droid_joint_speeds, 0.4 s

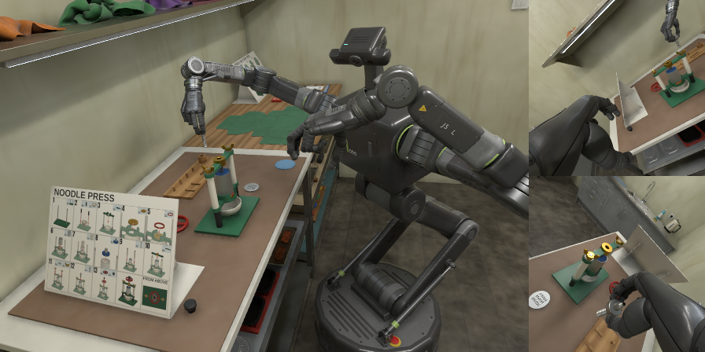R joints 137 66 -110 74 129 -86 -51, 498 -405 273, 0 -1 -100, 48 88 -1, 22, tips 16 28 124, 24 65 125, 7 65 125, -11 43 56, -22 42 51. L joints 127 69 -72 108 111 -73 7, 440 234 385, 22 -20 -96, -71 64 -30, 66, tips 15 -6 124, 24 -87 125, 7 -88 125, -10 -41 66, -21 -39 60. Torso joints 189. Base. Camera 830 823 736, -36 -80 -48, -88 46 -10

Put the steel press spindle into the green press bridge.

[-0.03, -0.46, 0.10, -0.05, 0.30, -0.10, -0.12, 0.92, 0.000, 0.000, 0.000, 0.000, 0.000, 0.000, 0.000, 0.000, 0.000, 0.000, 0.000, 0.000, 0.000, 0.000, 0.000, 0.00, 0.00, 0.00, 0.00, 0.00, 0.00, 0.00, 0.31, 0.000, 0.000, 0.000, 0.000, 0.000, 0.000, 0.000, 0.000, 0.000, 0.000, 0.000, 0.000, 0.000, 0.000, 0.000, -0.001, 0.000, 0.000, 0.000]
